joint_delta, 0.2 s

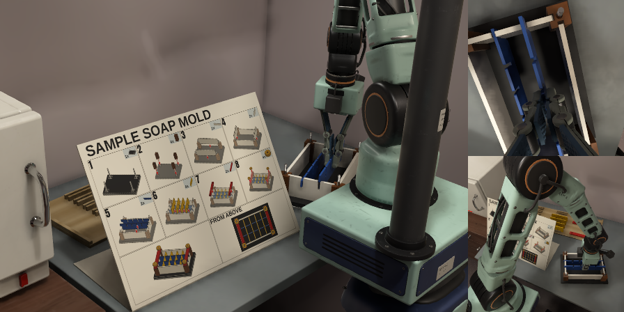R joints 25 27 -15 126 15 28 15, 331 -236 82, 0 0 -100, -92 -38 0, 3. Torso joints 427. Base. Camera -543 996 796, 62 -65 -43, -71 -70 3

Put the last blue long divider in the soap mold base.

R504508505500504491496497 B500500500
